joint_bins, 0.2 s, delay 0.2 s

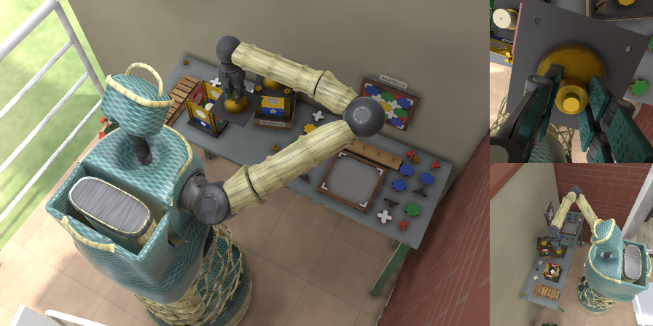R joints 124 41 86 130 -59 -88 -92, 467 -58 304, 0 0 -100, -1 -100 0, 28. Torso joints 616. Base. Camera -401 -694 1678, 40 29 -87, 49 -87 -6

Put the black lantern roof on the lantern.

126 108 127 115 126 134 135 40 130 128 128 128
